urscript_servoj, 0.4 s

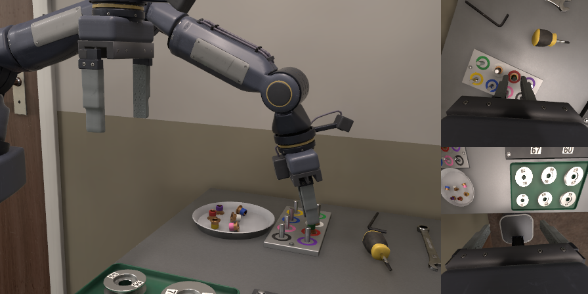R joints -24 40 11 80 -25 73 43, 482 -5 237, 0 0 -100, 0 -100 0, 110. L joints 0 70 -7 44 -22 52 24, 721 232 46, 25 7 -97, 27 -96 0, 26. Torso joints 529. Camera 761 -518 327, -26 94 -22, 96 27 3
servoj([-0.4142, 0.7020, 0.1843, 1.4015, -0.4332, 1.2733, 0.7428]) # right
rq_move(0) # right
servoj([-0.0085, 1.2262, -0.1136, 0.7619, -0.3794, 0.9125, 0.4104]) # left
rq_move(195) # left
set_torso([0.529])

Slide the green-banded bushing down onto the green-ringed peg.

servoj([-0.0013, 1.2514, -0.1163, 0.7552, -0.3801, 0.8921, 0.4129]) # left
